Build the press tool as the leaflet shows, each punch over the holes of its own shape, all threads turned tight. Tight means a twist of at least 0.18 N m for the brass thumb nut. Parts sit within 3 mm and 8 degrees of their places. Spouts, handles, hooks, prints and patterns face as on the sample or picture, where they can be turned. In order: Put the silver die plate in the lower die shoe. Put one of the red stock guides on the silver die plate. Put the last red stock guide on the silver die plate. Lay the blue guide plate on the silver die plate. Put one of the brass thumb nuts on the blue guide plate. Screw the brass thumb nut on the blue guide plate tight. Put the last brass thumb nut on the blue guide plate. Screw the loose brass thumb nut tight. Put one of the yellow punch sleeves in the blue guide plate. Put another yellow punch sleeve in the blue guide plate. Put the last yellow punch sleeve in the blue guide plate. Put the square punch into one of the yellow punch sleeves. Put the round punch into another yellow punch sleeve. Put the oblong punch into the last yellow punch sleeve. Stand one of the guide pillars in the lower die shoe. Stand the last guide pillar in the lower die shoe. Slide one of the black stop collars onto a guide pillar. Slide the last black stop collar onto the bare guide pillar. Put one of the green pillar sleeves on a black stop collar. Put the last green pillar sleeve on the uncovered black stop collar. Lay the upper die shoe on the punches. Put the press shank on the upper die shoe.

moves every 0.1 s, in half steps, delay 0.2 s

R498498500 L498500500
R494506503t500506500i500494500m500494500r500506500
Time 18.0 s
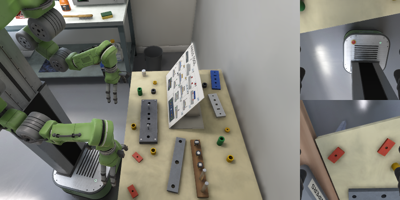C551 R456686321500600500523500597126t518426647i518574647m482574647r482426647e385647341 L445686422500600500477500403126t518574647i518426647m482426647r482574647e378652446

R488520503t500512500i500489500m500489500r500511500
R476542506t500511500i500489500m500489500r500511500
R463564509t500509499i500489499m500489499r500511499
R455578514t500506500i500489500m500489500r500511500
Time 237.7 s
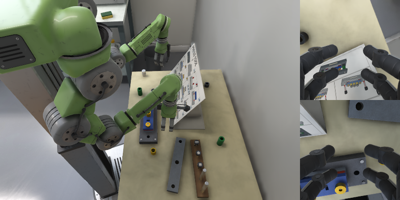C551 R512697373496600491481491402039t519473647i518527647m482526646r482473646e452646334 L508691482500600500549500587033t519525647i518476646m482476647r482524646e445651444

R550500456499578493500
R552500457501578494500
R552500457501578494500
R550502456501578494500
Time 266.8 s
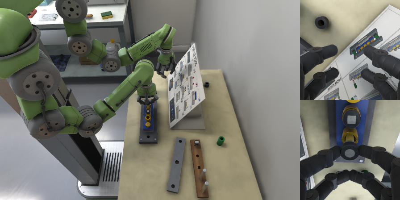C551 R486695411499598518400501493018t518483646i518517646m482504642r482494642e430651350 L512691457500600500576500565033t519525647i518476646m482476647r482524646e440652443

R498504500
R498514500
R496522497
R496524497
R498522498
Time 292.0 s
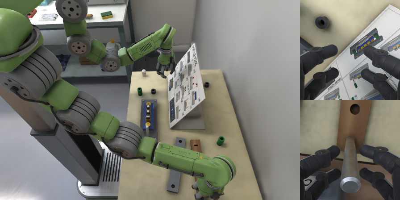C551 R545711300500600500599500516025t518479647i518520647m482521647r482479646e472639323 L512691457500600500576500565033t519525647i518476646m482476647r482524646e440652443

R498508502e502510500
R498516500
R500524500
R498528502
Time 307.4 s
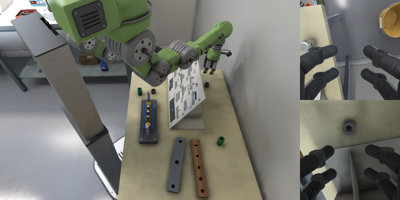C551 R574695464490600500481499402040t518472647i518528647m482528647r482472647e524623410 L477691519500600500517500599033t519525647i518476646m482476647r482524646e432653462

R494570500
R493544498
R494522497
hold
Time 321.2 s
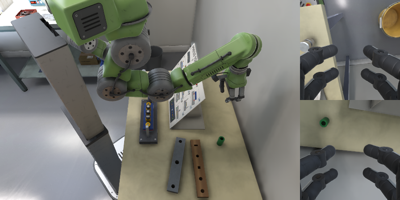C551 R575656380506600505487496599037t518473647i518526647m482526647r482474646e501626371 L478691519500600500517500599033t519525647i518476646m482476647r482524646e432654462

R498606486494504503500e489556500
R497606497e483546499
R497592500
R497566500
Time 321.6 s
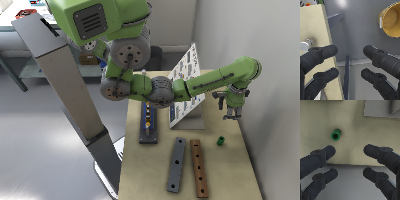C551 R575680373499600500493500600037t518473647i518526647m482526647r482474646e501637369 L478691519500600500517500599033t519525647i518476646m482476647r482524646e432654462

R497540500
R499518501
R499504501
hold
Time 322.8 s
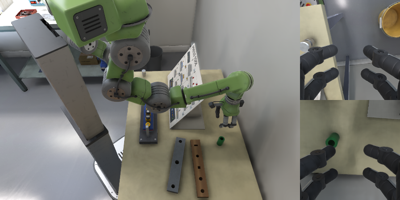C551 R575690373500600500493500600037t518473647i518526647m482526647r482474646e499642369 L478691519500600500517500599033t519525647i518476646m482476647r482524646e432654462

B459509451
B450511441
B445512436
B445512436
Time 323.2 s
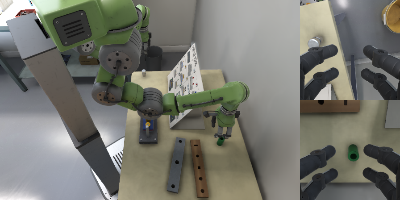C551 R560691351500600500504500600037t518473647i518526647m482526647r482474646e479642353 L480691507499600500528500596033t519525647i518476646m482476647r482524646e426654454

B451511441
B461509452
B473506468
B488502485
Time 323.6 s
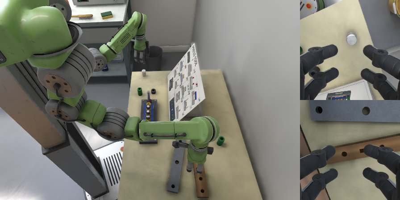C551 R530690321501600500521499598037t518473647i518526647m482526647r482474646e457642339 L477690488500600501543499590033t519525647i518476646m482476647r482524646e419654447

hold
hold
hold
hold
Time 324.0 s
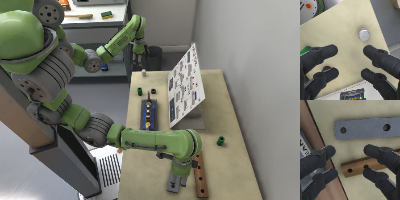C551 R520690313501600500527500596037t518473647i518526647m482526647r482474646e448642334 L477690482500600500549500587033t519525647i518476646m482476647r482524646e416654445

hold
hold
hold
hold
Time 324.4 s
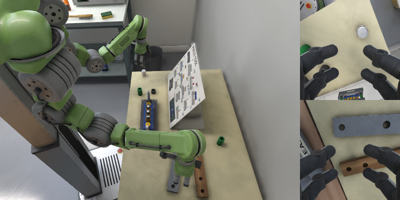C551 R521691313500600500527500596037t518473647i518526647m482526647r482474646e448642334 L478691482500600500549500587033t519525647i518476646m482476647r482524646e416654444

hold
L505506491500504500500t500501500i500498501m500498500r500502501
L506512480498510499500t500504500i500496501m500496500r500504501
L513522466496520498500i500496500m500496500r500504500
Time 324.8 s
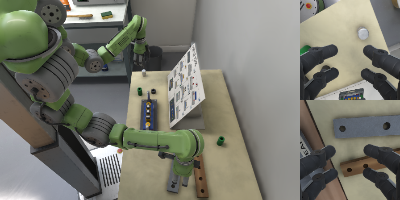C551 R521691313500600500527500596037t518473647i518526647m482526647r482474646e448642334 L478691482500600500549500587033t519525647i518476646m482476647r482524646e416655444

L522532450497528496500
L532544435497534496500
L538552425496540495500
L539556421494544494500
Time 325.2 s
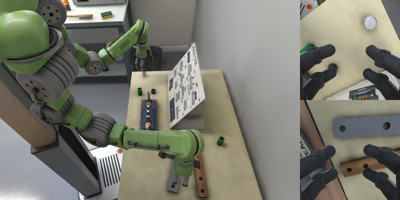C551 R521690313500600500527500596037t518473647i518526647m482526647r482474646e448642334 L481696475501600498560501580041t519529647i518472647m482472647r482528647e416657442

L539554421494544494500
L535548430496538495500
L526538443497530494500
L516526461497522494500
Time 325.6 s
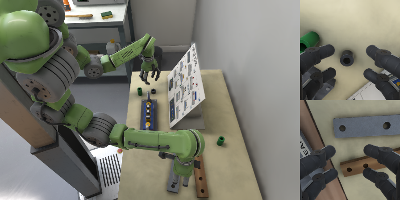C551 R521691313500600500527500596037t518473647i518526647m482526647r482474646e448642334 L491709457502600494584502554041t519529647i518471646m482472647r482528646e417659438

L510516476497514496500
L506506489
L499502497
hold
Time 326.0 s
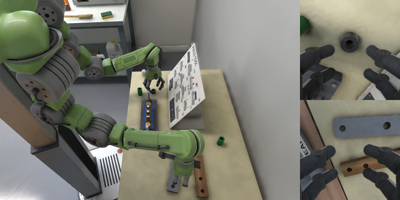C551 R521691313500600500527500596037t518473647i518526647m482526647r482474646e448642334 L495714449503600492591500542041t519529647i518471646m482472647r482528646e418660437

hold
hold
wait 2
L499496502
hold
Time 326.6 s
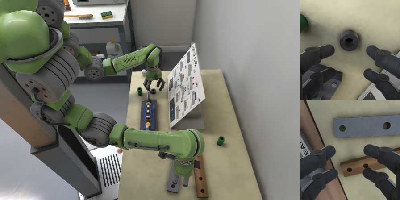C551 R521691313500600500527500596037t518473647i518526647m482526647r482474646e448642334 L495715449504600492591500541041t519529647i518471646m482472647r482528646e418660437

L497498501
hold
hold
L497504501
L496512498
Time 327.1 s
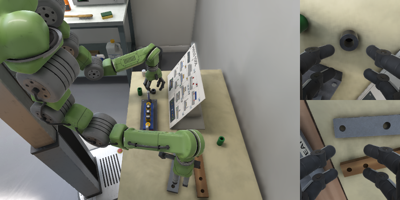C551 R521691313500600500527500596037t518473647i518526647m482526647r482474646e448642334 L495714449504600492591500541041t519529647i518471646m482472647r482528646e418660437

L496522498
L496530498
L497528501
L497520501
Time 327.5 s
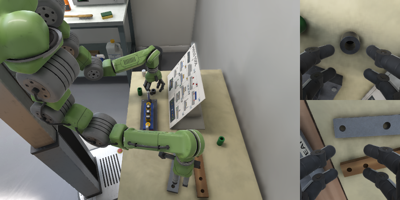C551 R521691313500600500527500596037t518473647i518526647m482526647r482474646e448642334 L495718449503600492591500541041t519529647i518471646m482472647r482528646e417660437

hold
hold
hold
L498502499t500493500i500505500m500506500r500495500
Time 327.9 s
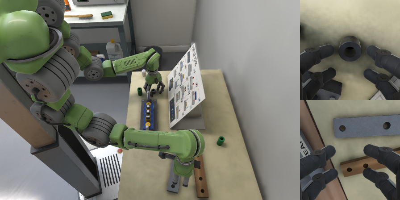C551 R521691313500600500527500596037t518473647i518526647m482526647r482474646e448642334 L495722449504600492591500541041t519529647i518471646m482472647r482528646e417660437

Lt500488500i500511500m500511500r500489500
Lt500487500i500512500m500512500r500488500
Lt500488500i500512500m500512500r500488500
Lt500495498i500505498m500504498r500497499
Lt500488494i500517493m500512494r500488494
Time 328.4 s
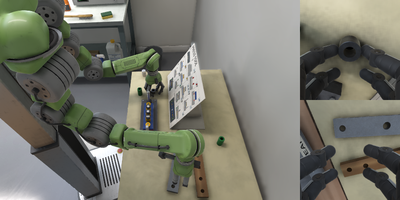C551 R521691313500600500527500596037t518473647i518526647m482526647r482474646e448642334 L495722448504600492591500541026t519520648i518478647m482481647r482520647e417661437

L497494501t500481490i500528487m500520489r500480489
L497482501t500479490i500531486m500521489r500479489
L499462502t500477490i500532485m500516492r500484492
L499442502r500486493
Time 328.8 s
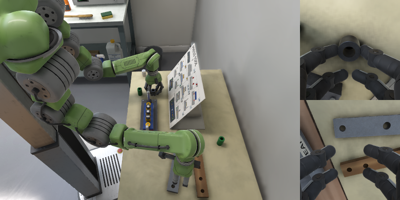C551 R521691313500600500527500596037t518473647i518526647m482526647r482474646e448642334 L495721448504600492591500541024t519518647i518478647m482495641r482506641e417660437

L500418500
L496402498
L498394492
L498396483499502502500
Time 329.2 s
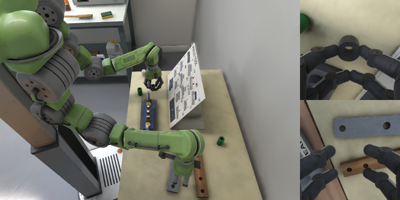C551 R521691313500600500527500596037t518473647i518526647m482526647r482474646e448642334 L495707449504600492591500541023t519517647i518478647m482495641r482506641e418659437

L497416462499504502500
L495438436499504502500
L490464408500506500500
L488484390500508500500
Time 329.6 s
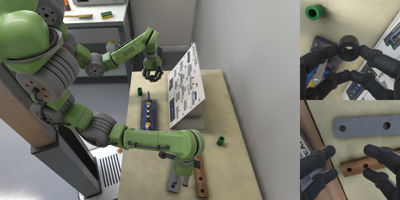C551 R521691313500600500527500596037t518473647i518526647m482526647r482474646e448642334 L494687443504600492592500540023t519517647i518478647m482495641r482506641e421653436

L489494381499506502500
L488498378499506502500
L488498378500508500500
L488496378498508499500
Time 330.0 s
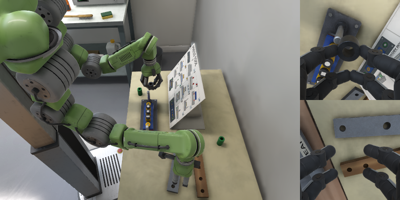C551 R521691313500600500527500596037t518473647i518526647m482526647r482474646e448642334 L492684422503600492593500536023t519517647i518478647m482495641r482506641e420652431

L488496378497508501500
L488496378497508501500
L490498379498506499500
L489500383498506499500t500479491
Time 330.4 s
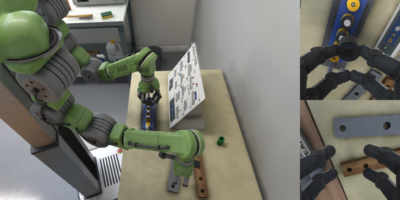C551 R521691313500600500527500596037t518473647i518526647m482526647r482474646e448642334 L490683392502600493595500530023t519517647i518478647m482495641r482506641e424652421

L490504400497506501500
L490510420498504499500
L492512451498502499500
L496510478498502499500
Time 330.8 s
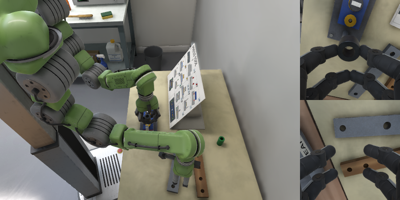C551 R521691312500600500527500596037t518473647i518526647m482526647r482474646e448642334 L488684370502600492597500526023t519517647i518478647m482495641r482506641e427652413

L498506492
hold
hold
hold
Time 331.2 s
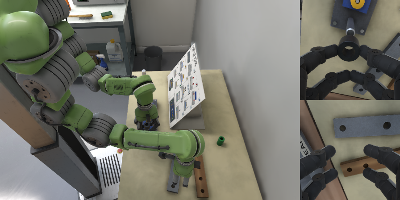C551 R521691313500600500527500596037t518473647i518526647m482526647r482474646e448642334 L488687362502600492597500525023t519517647i518478647m482495641r482506641e428652410

L499500506
L498500512499500502500
L495504518
L495508518
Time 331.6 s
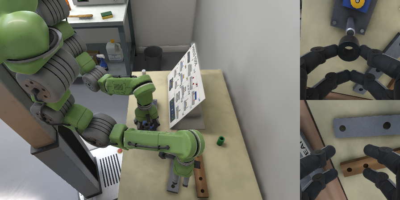C551 R521691313500600500527500596037t518473647i518526647m482526647r482474646e448642334 L488687363502600492597500525023t519517647i518478647m482495641r482506641e428652410

L496510512
L497512505
L498512504
L499510502
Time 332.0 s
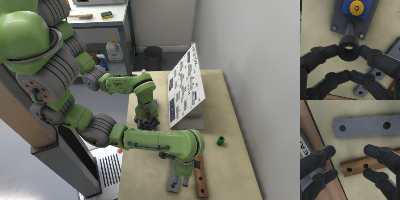C551 R521691313500600500527500596037t518473647i518526647m482526647r482474646e448642334 L487689366501600491597501525023t519517647i518478647m482495641r482506641e427653412

L497508501
L496506503
hold
hold
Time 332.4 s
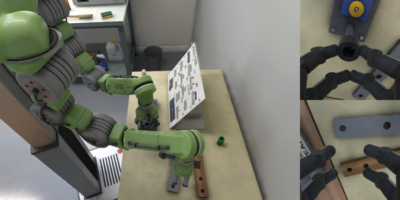C551 R521691312500600500527500596037t518473647i518526647m482526647r482474646e448642334 L487691366501600492597501525023t519517647i518478647m482495641r482506641e426654412

L497498501
hold
Li500533484
L497506501
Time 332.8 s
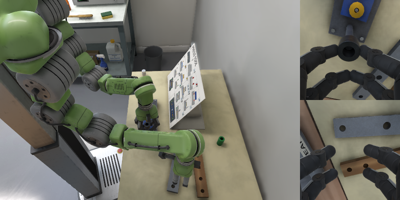C551 R521691313500600500527500596037t518473647i518526647m482526647r482474646e448642334 L487692366501600492597501525023t519517647i518478647m482495641r482506641e426654413

L497514501
L497530501
L496544503
L496554503
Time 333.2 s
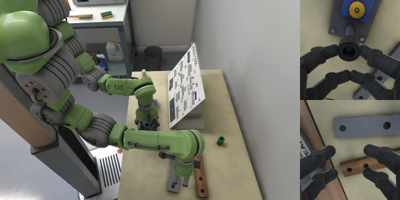C551 R521691313500600500527500596037t518473647i518526647m482526647r482474646e448642334 L487694366501600492597501525023t519518647i518479646m482495641r482506641e426655413

L497558501
L497558501
L497552501
L497542501
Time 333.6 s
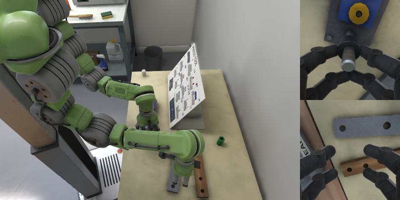C551 R521691313500600500527500596037t518473647i518526647m482526647r482474646e448642334 L487707366501600492597501525023t519518647i518479646m482495641r482506641e424657414

L497528501
L499514502
L498506504
L496502503
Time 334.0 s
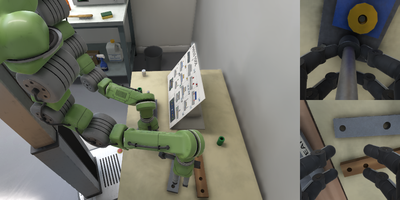C551 R521691313500600500527500596037t518473647i518526647m482526647r482474646e448642334 L487715366501600492597501525023t519518647i518479646m482495641r482506641e423658415

L497500501
hold
hold
Lt500489496i500517494m500507497r500493497
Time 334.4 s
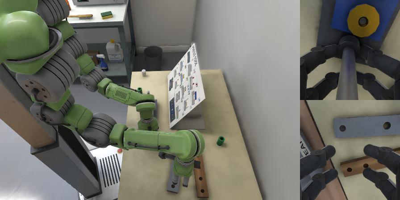C551 R521691313500600500527500596037t518473647i518526647m482526647r482474646e448642334 L487716366501600492597501525023t519518647i518479646m482495641r482506641e423658415

L497496501t500499500i500501500m500501500r500499500
Lt500501500i500499500m500499500r500501500
Lt500501500i500499500m500499500r500501500
Lt500502499i500499499m500498499r500502499
Lt500502500i500498500m500498500r500502500
Lt500508499i500492499m500486502r500513502
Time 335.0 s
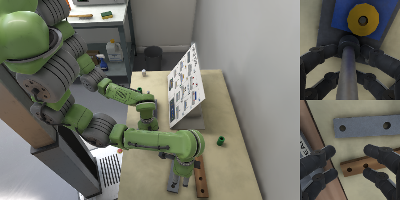C551 R521691313500600500527500596037t518473647i518526647m482526647r482474646e448642334 L487715366501600492597501525028t519520647i518476647m482493642r482508642e423658415

L499496502t500507500i500493500m500484504r500515504
L499490502t500505500i500496500m500484504r500514504
L497482501i500501500r500509503
L497464501i500503500m500494501r500505501
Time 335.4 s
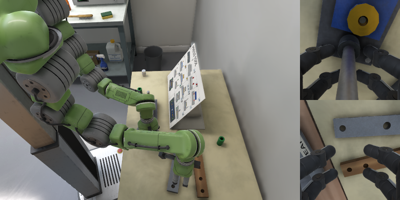C551 R521691313500600500527500596037t518473647i518526647m482526647r482474646e448642334 L487715366501600492597501525041t519527647i518470646m482481645r482520644e423658415

L497442501r500503501
L496418503
L497404505
L493408517499504502500r500501500
